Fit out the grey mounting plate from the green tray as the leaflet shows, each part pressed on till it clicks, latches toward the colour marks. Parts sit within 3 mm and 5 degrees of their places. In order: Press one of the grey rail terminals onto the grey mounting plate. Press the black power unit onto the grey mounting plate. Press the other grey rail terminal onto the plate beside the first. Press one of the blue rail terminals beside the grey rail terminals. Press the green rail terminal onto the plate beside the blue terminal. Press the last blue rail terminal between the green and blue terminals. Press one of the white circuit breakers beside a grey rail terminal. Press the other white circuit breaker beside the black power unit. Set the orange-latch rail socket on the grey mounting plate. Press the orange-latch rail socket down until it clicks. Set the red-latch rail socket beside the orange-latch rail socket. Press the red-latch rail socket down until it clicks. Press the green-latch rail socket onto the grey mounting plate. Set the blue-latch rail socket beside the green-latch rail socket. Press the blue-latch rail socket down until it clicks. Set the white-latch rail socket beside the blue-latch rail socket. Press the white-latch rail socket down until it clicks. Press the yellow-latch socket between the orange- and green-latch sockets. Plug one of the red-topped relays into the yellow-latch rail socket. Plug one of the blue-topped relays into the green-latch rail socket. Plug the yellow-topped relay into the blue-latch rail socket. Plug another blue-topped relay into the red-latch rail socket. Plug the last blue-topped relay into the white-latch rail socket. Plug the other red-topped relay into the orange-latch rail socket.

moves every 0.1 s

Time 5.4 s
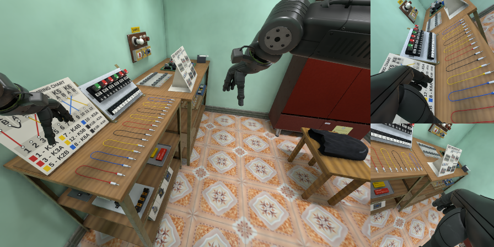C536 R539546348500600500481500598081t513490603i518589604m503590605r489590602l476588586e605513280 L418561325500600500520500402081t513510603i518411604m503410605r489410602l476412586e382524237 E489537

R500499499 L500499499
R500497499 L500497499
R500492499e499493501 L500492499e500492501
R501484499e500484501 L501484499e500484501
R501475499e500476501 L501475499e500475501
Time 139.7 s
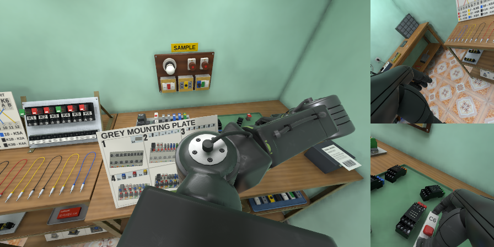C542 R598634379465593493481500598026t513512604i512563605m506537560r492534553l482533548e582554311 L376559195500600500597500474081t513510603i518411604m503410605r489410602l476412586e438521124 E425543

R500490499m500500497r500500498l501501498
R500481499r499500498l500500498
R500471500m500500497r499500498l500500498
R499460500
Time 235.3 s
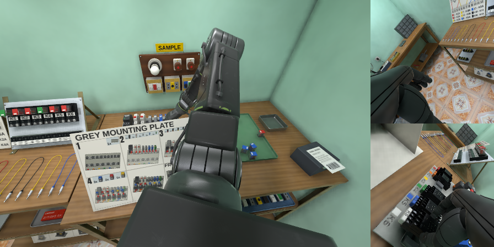C542 R487633383500600500401500489014t512521604i512557605m505538553r492536547l482535543e528529351 L376559195500600500597500474081t513510603i518411604m503410605r489410602l476412586e439521124 E425543

R501501499498500500500
R501503499
R501504499
R501506499
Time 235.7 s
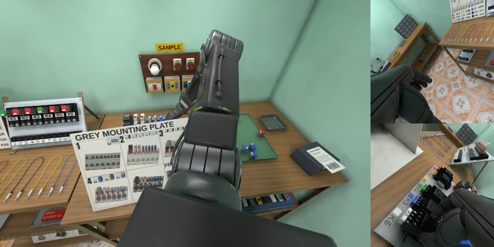C542 R487634383500600498401500489014t512521604i512557605m505538553r492536547l482535543e527530351 L376559195500600500597500474081t513510603i518411604m503410605r489410602l476412586e439521124 E425543

R501506499
R501507499
R500506499
R500506499
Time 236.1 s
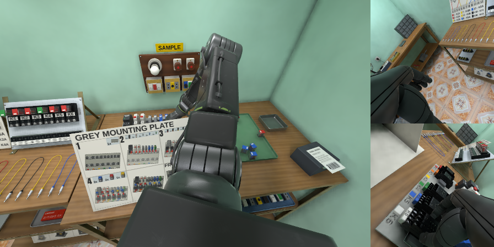C542 R487637383500600498401500489014t512521604i512557605m505538553r492536547l482535543e528532352 L376559195500600500597500474081t513510603i518411604m503410605r489410602l476412586e439521124 E425543

R501507499
R501508499
R501509499
R501498500
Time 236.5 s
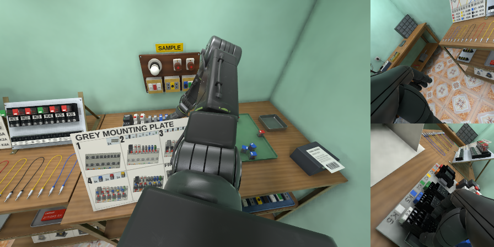C542 R486638384500600498401500489014t512521604i512556605m505538553r492536547l482535543e527534353 L376559195500600500597500474081t513510603i518411604m503410605r489410602l476412586e438521124 E425543

hold
hold
hold
hold
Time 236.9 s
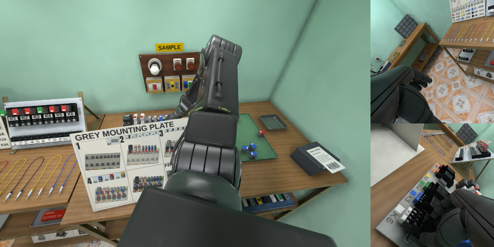C542 R487638383500600498401500489014t512521604i512557605m505538553r492536547l482535543e528533352 L376559195500600500597500474081t513510603i518411604m503410605r489410602l476412586e439521124 E425543

hold
Rt501515496i503485496
R501498499t500499500i500499500
R501497499i500501500
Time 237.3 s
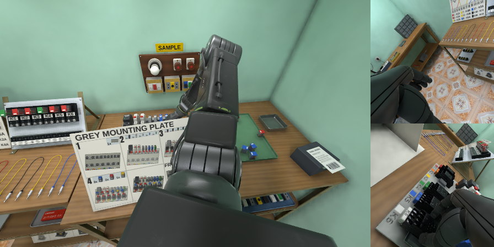C542 R487637383500600498401500489016t512519605i513558605m505538553r492536547l482535543e528533352 L376559195500600500597500474081t513510603i518411604m503410605r489410602l476412586e439521124 E425543

R501496499t500499500i499501500
R501493499t500499500i500502500
R501490499t500498500i500502500
R501487499t500495500i500505500m500499503r500499503l500500501
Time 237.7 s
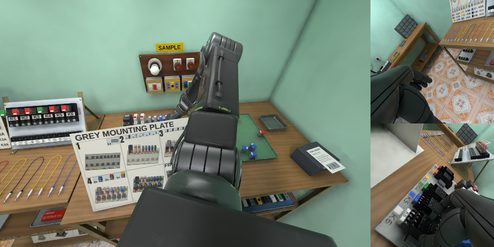C542 R487635383500600498401500489019t512518605i512561605m505538553r492536547l482535543e527531351 L376559195500600500597500474081t513510603i518411604m503410605r489410602l476412586e439521124 E425543

R501486499501500500500t500496500i500504500m500498506l500499504
R501489499501499500500i500502500m500498506r500498506
R501493499502499500500t501500500m500500505r500500504l500499502
R501497500m500501504r500500503l500500501
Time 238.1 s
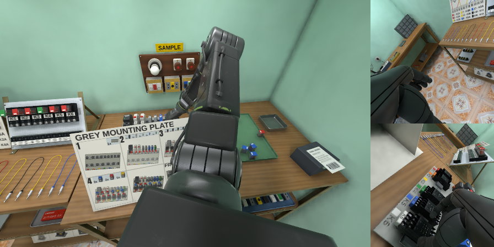C542 R487632383500600500401500488023t512515605i512564605m505536560r492535553l481533547e527528351 L376559195500600500597500474081t513510603i518411604m503410605r489410602l476412586e439521124 E425543

Rr500500502l500500501
Rm500500502l500500502
hold
Rr500499502l501499502
hold
Rt500505500i501494500
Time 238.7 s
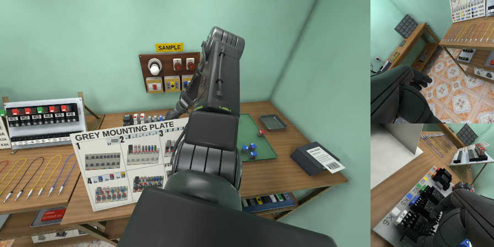C542 R487632383500600500401500488023t513515605i512563606m505536562r492533556l482532550e528528351 L376559195500600500597500474081t513510603i518411604m503410605r489410602l476412586e439521124 E425543

hold
Rt500505500i500494500
Rt500504500i500494500
Rt500504500i500494500
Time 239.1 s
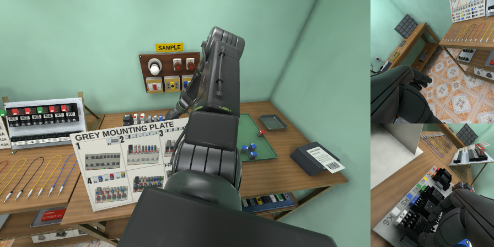C542 R487632383500600500401500488014t513520605i513557606m505536562r492533556l482532550e528528351 L376559195500600500597500474081t513510603i518411604m503410605r489410602l476412586e439521124 E425543

Rt499504500i500494500
Rt499505500i500494500
Rt500505500i501494500
Rt500505500i501494500
